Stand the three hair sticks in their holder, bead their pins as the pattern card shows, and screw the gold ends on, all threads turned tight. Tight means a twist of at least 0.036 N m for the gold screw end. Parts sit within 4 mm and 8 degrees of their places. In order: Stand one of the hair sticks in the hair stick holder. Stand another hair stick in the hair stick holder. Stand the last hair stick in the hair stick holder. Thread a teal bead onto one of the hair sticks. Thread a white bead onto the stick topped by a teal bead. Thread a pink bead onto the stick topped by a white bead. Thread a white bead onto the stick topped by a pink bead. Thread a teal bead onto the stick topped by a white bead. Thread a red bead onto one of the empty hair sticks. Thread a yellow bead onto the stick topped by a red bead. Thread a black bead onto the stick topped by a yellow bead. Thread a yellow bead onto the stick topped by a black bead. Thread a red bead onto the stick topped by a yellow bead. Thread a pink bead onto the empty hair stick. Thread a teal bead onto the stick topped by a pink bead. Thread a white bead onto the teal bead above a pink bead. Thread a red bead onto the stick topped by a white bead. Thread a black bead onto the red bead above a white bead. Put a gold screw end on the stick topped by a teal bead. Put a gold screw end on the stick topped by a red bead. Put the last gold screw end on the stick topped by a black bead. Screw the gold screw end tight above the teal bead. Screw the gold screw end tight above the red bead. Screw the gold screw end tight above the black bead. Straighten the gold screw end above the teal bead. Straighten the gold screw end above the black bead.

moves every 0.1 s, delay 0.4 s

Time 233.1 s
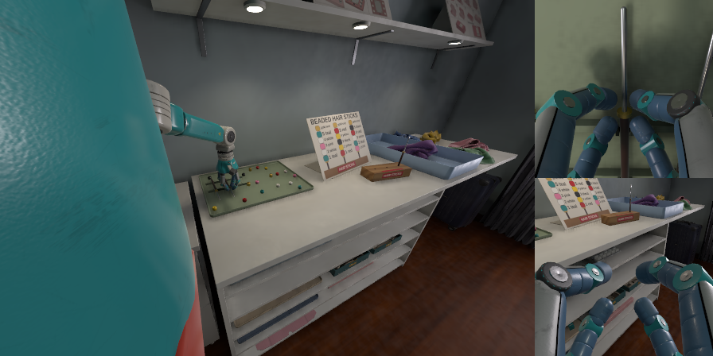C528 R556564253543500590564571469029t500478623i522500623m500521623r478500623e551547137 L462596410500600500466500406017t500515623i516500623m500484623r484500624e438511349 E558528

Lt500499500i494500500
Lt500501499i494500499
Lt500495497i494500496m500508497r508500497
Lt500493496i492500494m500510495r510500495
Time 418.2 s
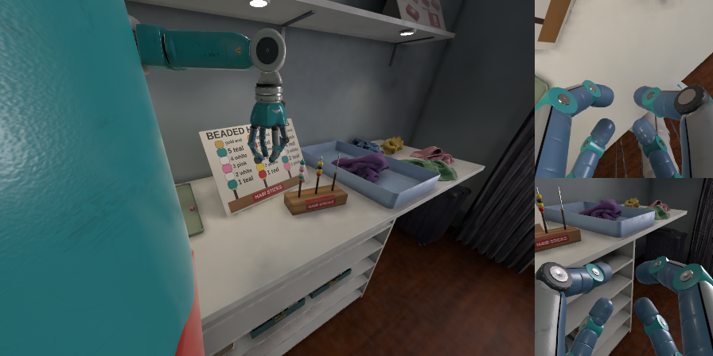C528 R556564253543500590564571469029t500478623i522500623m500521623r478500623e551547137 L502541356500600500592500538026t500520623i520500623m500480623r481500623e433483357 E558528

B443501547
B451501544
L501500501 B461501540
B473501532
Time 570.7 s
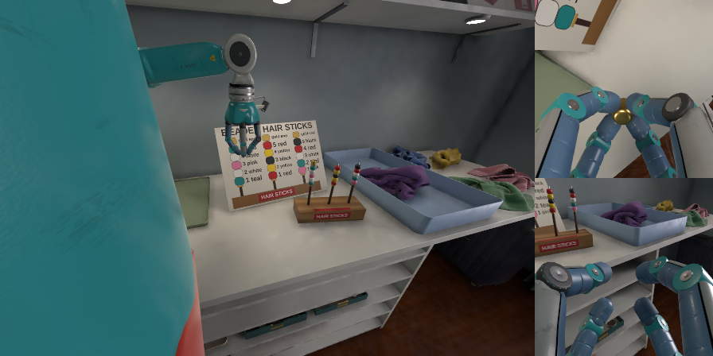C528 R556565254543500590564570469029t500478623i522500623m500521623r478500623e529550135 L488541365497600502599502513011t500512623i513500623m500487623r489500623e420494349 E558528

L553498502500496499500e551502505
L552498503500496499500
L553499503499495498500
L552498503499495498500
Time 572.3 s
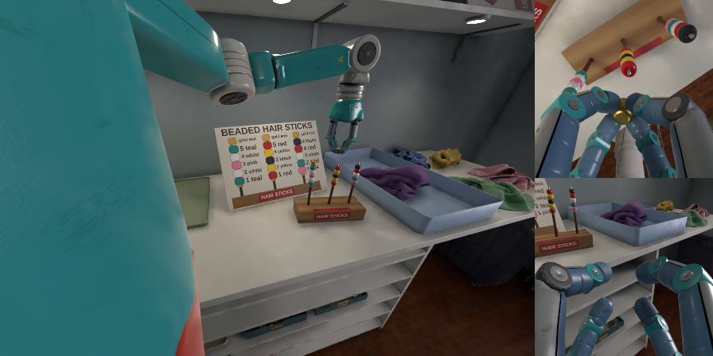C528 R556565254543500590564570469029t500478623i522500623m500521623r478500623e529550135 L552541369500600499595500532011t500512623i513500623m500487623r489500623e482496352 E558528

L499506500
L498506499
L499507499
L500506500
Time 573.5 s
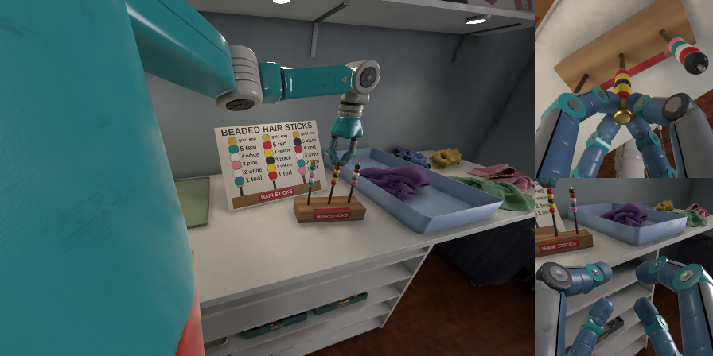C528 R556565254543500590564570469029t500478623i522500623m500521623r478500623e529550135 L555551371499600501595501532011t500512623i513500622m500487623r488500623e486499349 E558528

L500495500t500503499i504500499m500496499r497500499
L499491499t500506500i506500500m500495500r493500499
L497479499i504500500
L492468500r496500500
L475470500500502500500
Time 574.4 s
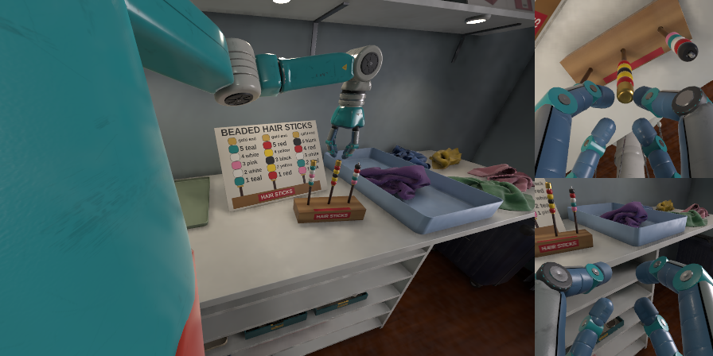C528 R556565254543500590564570469029t500478623i522500623m500521623r478500623e529550135 L554543371499600501595501532025t500519623i519500623m500481623r481500623e485496351 E558528

L448488498499505500500
L449489498499505500500
L449488499499505500500
L448488499500505500500
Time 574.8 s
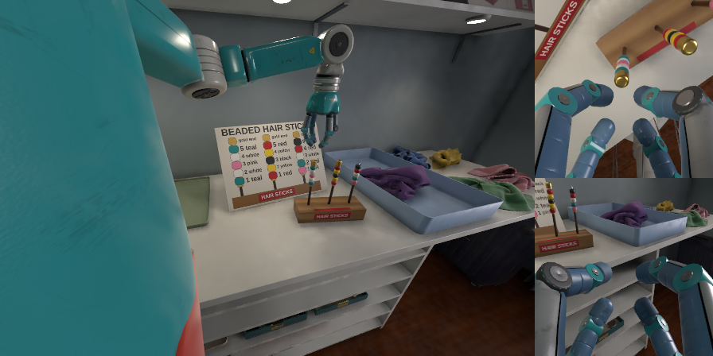C528 R556564254543500590564570469029t500478623i522500623m500521623r478500623e529550135 L534536371499600502597500526026t500520623i520500623m500481623r480500623e464493357 E558528

L449488499500504501500
L453489498499504501500
L458490499499504500500
L461493501500504500500e477432478
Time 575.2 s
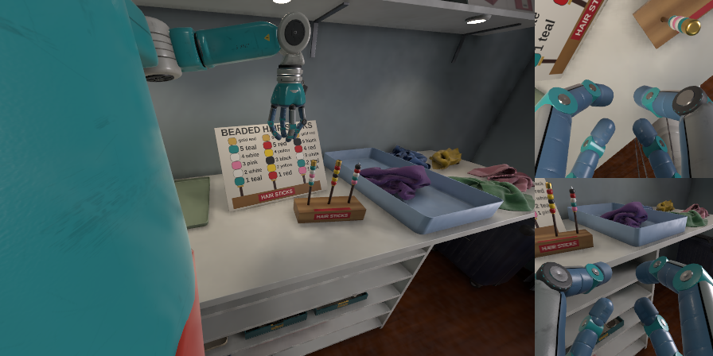C528 R556565254543500590564570469029t500478623i522500623m500521623r478500623e529550135 L512531370500600501598500518026t500520623i520500623m500481623r480500623e441485358 E558528

L464497504500505500500e495416473
L464500507499505500500e510422472
L461502514500504500500e510446476
L455506519500505500500
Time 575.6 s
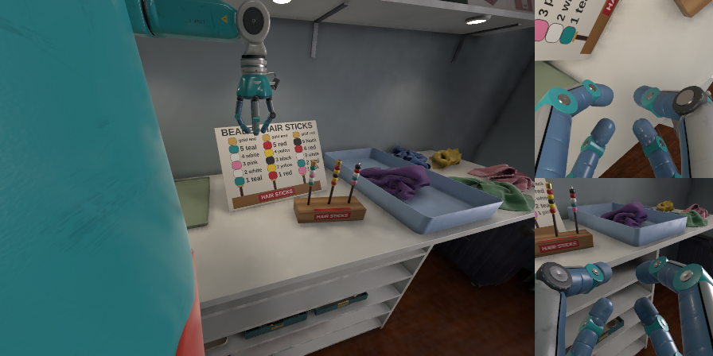C528 R556565254543500590564570469029t500478623i522500623m500521623r478500623e529550135 L492527370500600501599500512026t500520623i520500623m500481623r480500623e422467352 E558528

L452509521500506500500
L451510520500506500500
L452509520500506500500
L453509520500506500500
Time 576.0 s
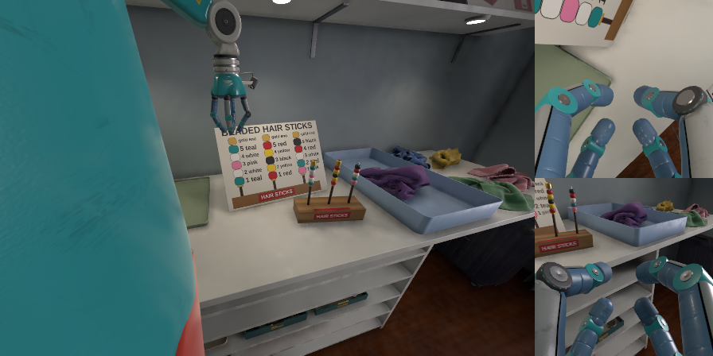C528 R556565254543500590564570469029t500478623i522500623m500521623r478500623e529550135 L475528373499600501600501506026t500520623i520500623m500481623r480500623e422436341 E558528

L453510520500506500500
L452510520500506500500
L453510520500506500500
L453510520500506501500
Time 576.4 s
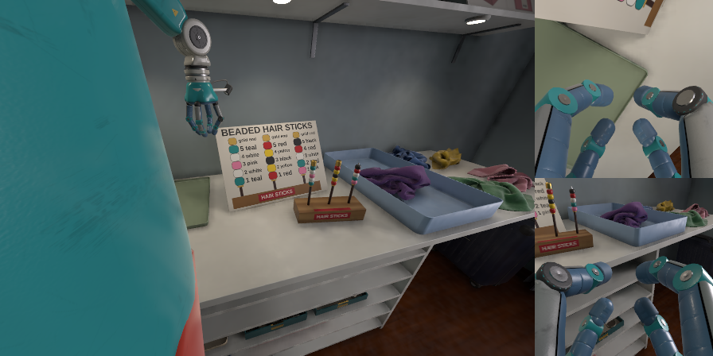C528 R556565254543500590564570469029t500478623i522500623m500521623r478500623e529550135 L455532382500600500600500497026t500520623i520500623m500481623r480500623e421432337 E558528

L456509518500506501500
L461508516500505500500
L473505511500504500500
hold
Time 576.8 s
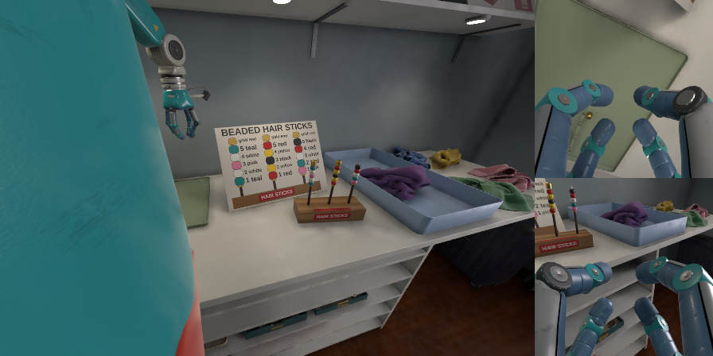C528 R556565254543500590564570469029t500478623i522500623m500521623r478500623e529550135 L434537391501600500599499489026t500520623i520500623m500481623r480500623e418436338 E558528

L498499501
hold
L500499500
B494500504
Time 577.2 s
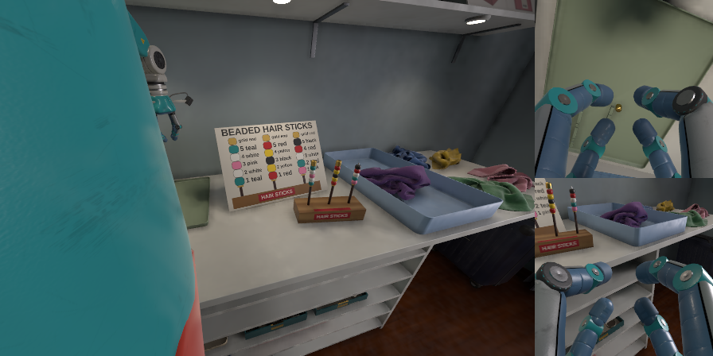C528 R556565254543500590564570469029t500478623i522500623m500521623r478500623e529550135 L418540397500600500598500482026t500520623i520500623m500481623r480500623e416442340 E558528

B480500513
B469499523
B465500527
L497498498 B471501524
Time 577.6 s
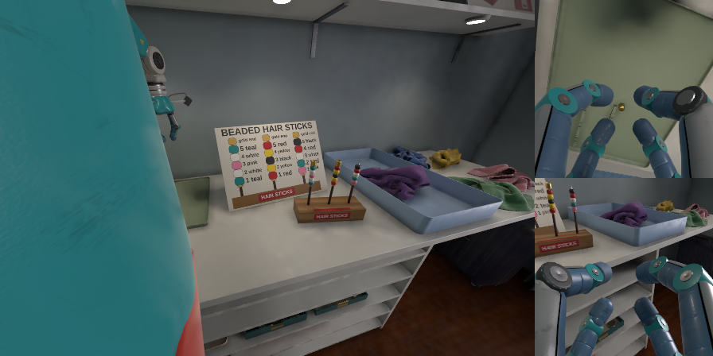C528 R556565254543500590564570469029t500478623i522500623m500521623r478500623e529550135 L418540398500600500598500481026t500520623i520500623m500481623r480500623e416442341 E558528

hold
hold
hold
hold
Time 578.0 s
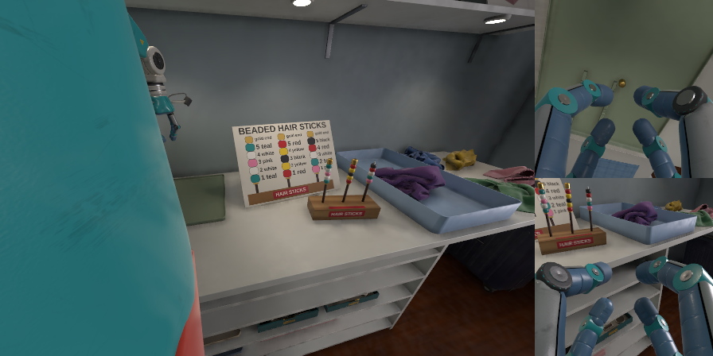C528 R556564254543500590564570469029t500478623i522500623m500521623r478500623e530550135 L418540398500600500598500481026t500520623i520500623m500481623r480500623e417442341 E558528

hold
hold
hold
hold
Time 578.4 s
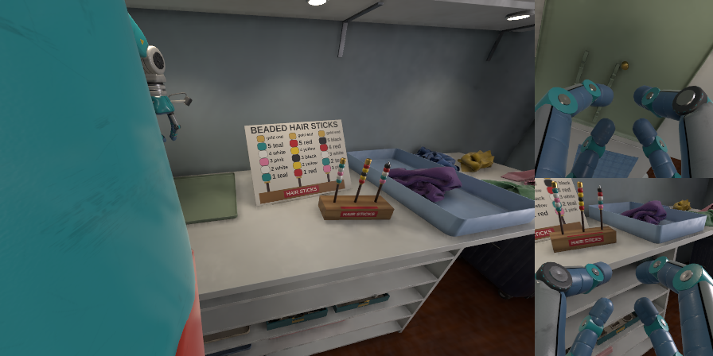C528 R556565254543500590564571469029t500478623i522500623m500521623r478500623e528550134 L418540398500600500598500481026t500520623i520500623m500481623r480500623e415442340 E558528

hold
hold
L497513498500501500500t500504500i503500500m500496500r496500500
L495528497500502500500t500506500i506500500m500494500r494500500
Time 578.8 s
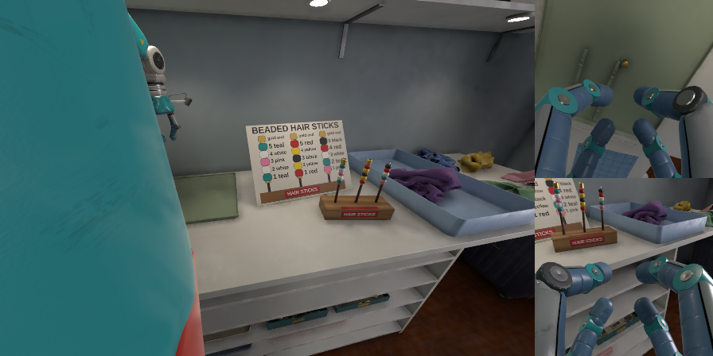C528 R556565254543500590564570469029t500478623i522500623m500521623r478500623e529550135 L418540398500600500598500481026t500520623i520500623m500481623r480500623e416442340 E558528

L492539495500502500500
L491542494500502500500
L491544494500502500500
L491543495500503500500
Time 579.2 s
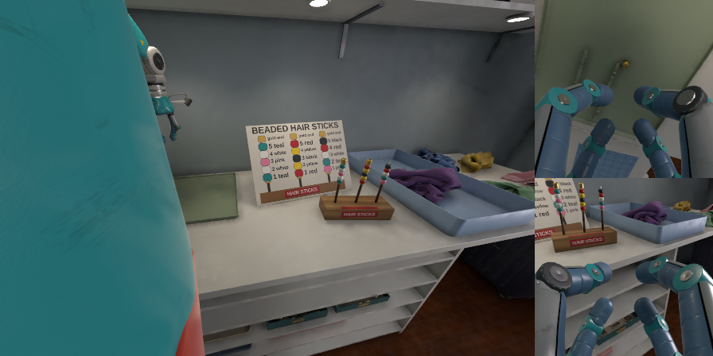C528 R556565254543500590564570469029t500478623i522500623m500521623r478500623e529550135 L417542398500600500598500480027t500520623i521500624m500480623r480500623e416443341 E558528

L490545494500503500500
L491543494501502500500
L492540494501502500500
L494532495500502500500
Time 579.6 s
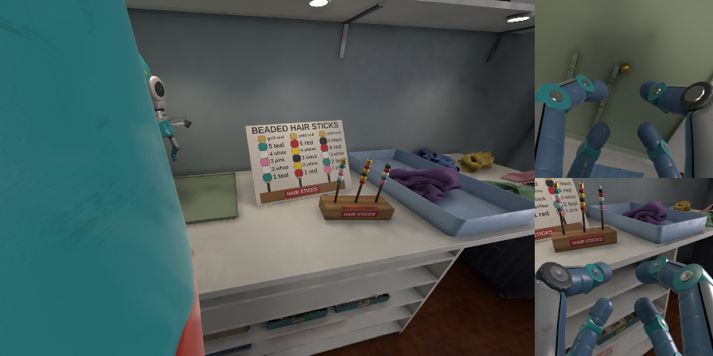C528 R556565254543500590564570469029t500478623i522500623m500521623r478500623e529550135 L414560395500600500597500478037t500526623i526500624m500475623r475500623e415454346 E558528

L496519497
hold
hold
hold
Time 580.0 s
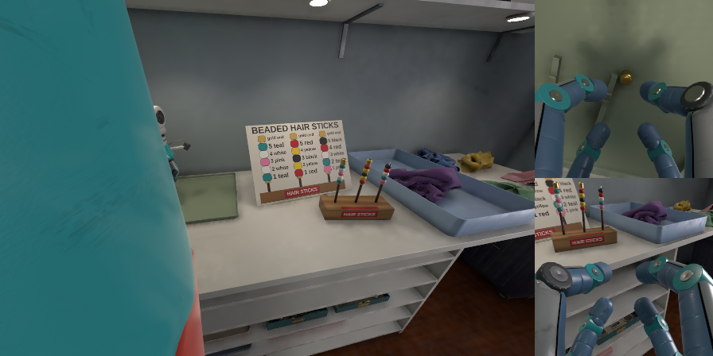C528 R556565254543500590564570469029t500478623i522500623m500521623r478500623e529550135 L410579393500600500597500474038t500526623i526500624m500475623r475500623e415468348 E558528

L503509496
L505519492500501501500
L505522492
L503518495
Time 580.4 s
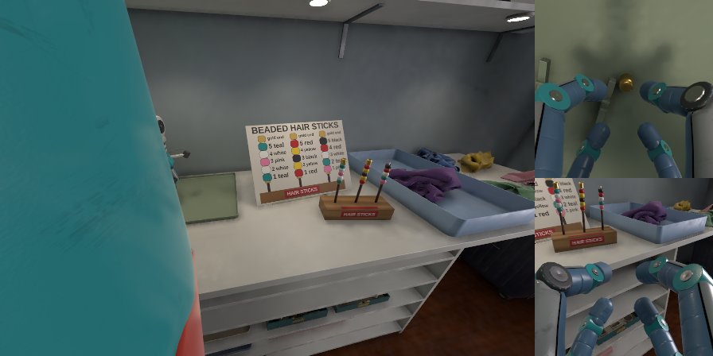C528 R556565254543500590564570469029t500478623i522500623m500521623r478500623e529550135 L409584392500600500596500473038t500526623i526500624m500475623r475500623e415472349 E558528

L501517498501500500500
L500515499
L500509499
hold
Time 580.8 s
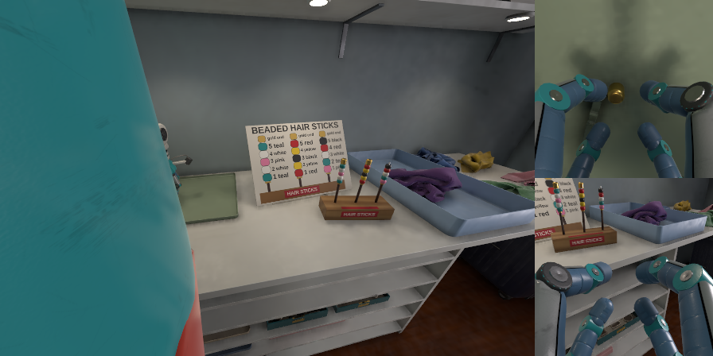C528 R556565254543500590564570469029t500478623i522500623m500521623r478500623e529550135 L411591389500600500596500472038t500526623i526500624m500475623r475500623e415477349 E558528

L500499500
hold
hold
hold
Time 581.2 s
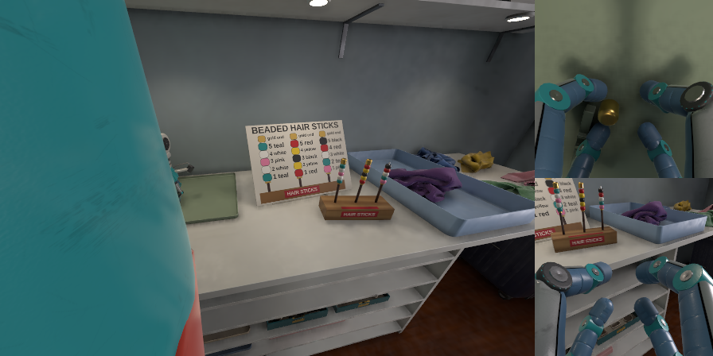C528 R556565254543500590564570469029t500478623i522500623m500521623r478500623e529550135 L411597389500600500596501472038t500526623i526500624m500475623r475500623e416482349 E558528

Le492503495
Le489506494
Le489505493
Le490505493
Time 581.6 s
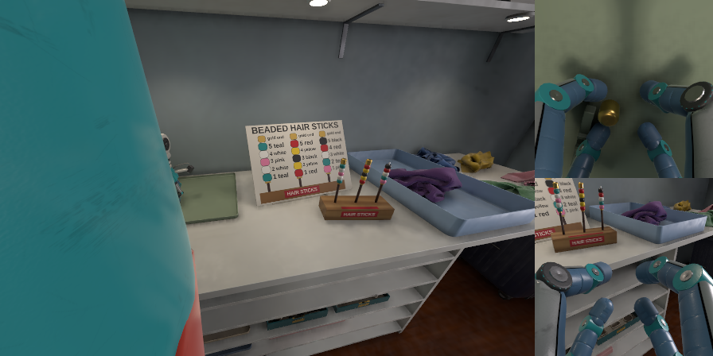C528 R556565254543500590564570469029t500478623i522500623m500521623r478500623e529550135 L411597389499600500596501472037t500526623i526500624m500475623r475500623e416483349 E558528

Le490506493
L500499500e490506492
Le490507492
Le489509491
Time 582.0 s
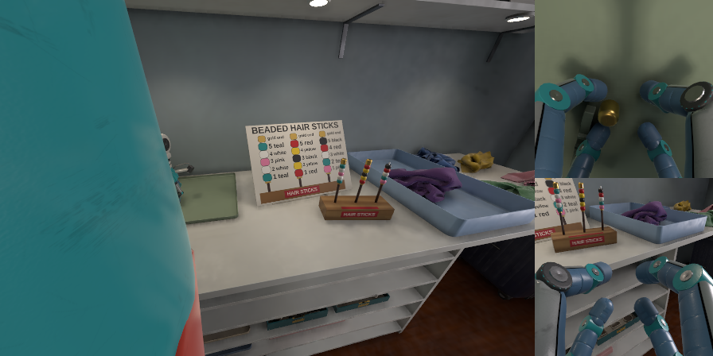C528 R556565254543500590564570469029t500478623i522500623m500521623r478500623e529550135 L411597389500600500596501472037t500526623i526500624m500475623r475500623e413484347 E558528

Le489511490
Le489511489
Le490513490
Le491514490
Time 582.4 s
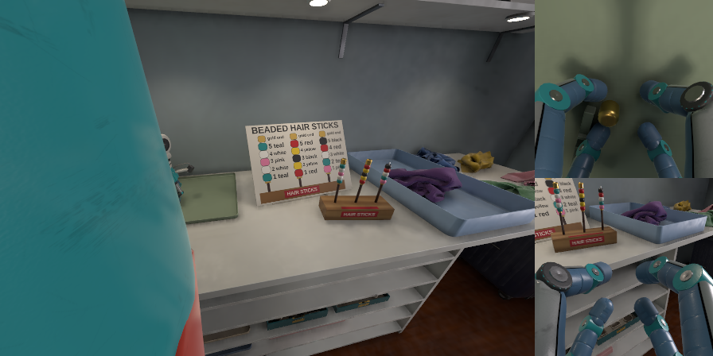C528 R556565254543500590564570469029t500478623i522500623m500521623r478500623e529550135 L411597389500600500596501472037t500526623i526500624m500475623r475500623e408486344 E558528

Le491516488
Le491518486
L500500499e493519487
Le494519486
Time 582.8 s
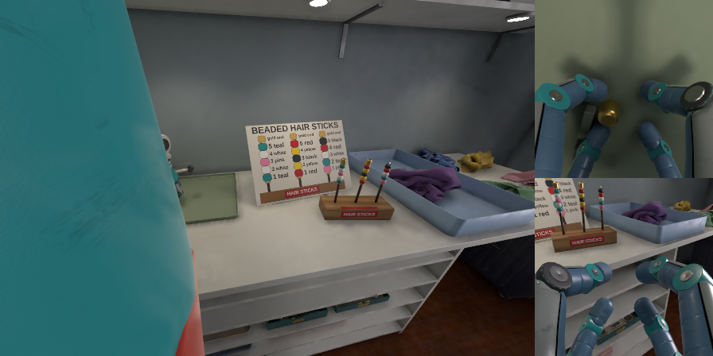C528 R556565254543500590564570469029t500478623i522500623m500521623r478500623e529550135 L411597389500600500596500472037t500526623i526500624m500475623r475500623e403491339 E558528

Le496521487
Le498522486
Le500523486
Le502524486
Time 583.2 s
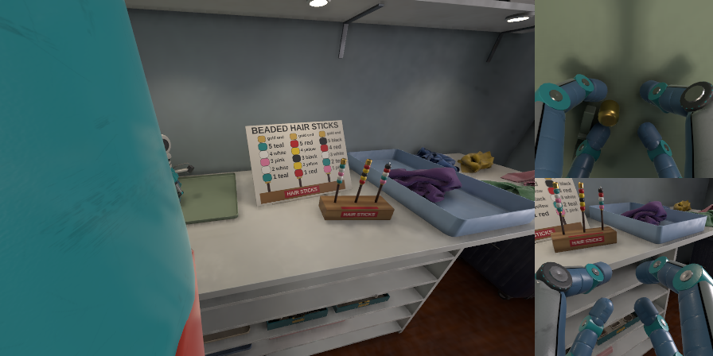C528 R556565254543500590564570469029t500478623i522500623m500521623r478500623e529550135 L411597389500600501596500472037t500526623i526500624m500475623r475500623e400498334 E558528

L500499500e503518491
hold
hold
hold
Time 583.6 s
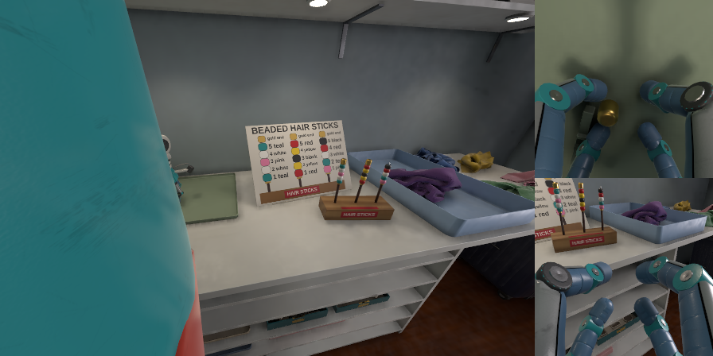C528 R556565254543500590564570469029t500478623i522500623m500521623r478500623e529550135 L411597389500600501596500472037t500526623i526500624m500475623r475500623e399507328 E558528

L499499501t500495500i494500500m500505500r505500500
L498499503
L498499504t500495500i494500500m500505500r505500500
L499499504t500495500i494500500m500505500r505500500
